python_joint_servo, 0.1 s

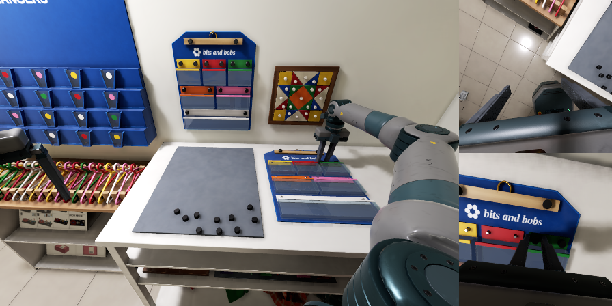R joints 89 81 -93 56 -88 86 12, 462 -833 824, 0 0 -100, -60 -80 0, 29. L joints 108 33 -91 96 106 -98 64, 608 156 1018, 0 0 -100, 0 -100 0, 128. Torso joints 593. Base. Head -35 33. Camera 128 -54 1339, 69 -48 -55, -57 -82 0
right.servo_j([1.547, 1.416, -1.617, 0.974, -1.533, 1.508, 0.204])
right.gripper.move(0.029)
left.servo_j([1.887, 0.569, -1.581, 1.668, 1.851, -1.702, 1.118])
left.gripper.move(0.128)
torso.move(0.593)
base.move(0.000, 0.000, 0.000)
head.move(-0.611, 0.575)

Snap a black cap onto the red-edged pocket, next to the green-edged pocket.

right.servo_j([1.555, 1.418, -1.614, 0.980, -1.539, 1.518, 0.207])
head.move(-0.609, 0.576)
